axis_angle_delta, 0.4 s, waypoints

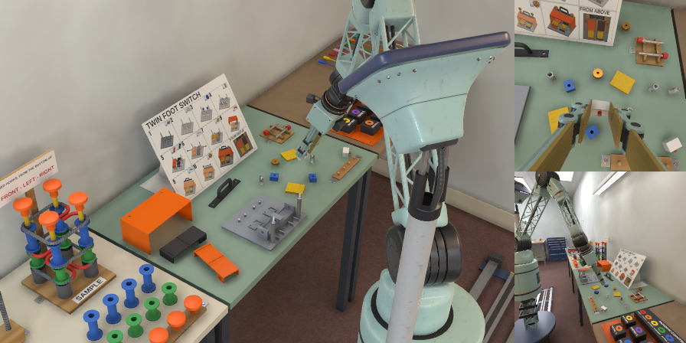R 652 -523 109, 41 -5 -91, -5 -100 3, 34. Base. Camera -325 1177 1443, 46 -66 -59, -82 -57 1

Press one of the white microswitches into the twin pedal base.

position: -0.4 13.1 -0.4; rotation: -0.01 1.00 0.00 27.8; gripper: 2.5
base: 0.0 0.0 0.0
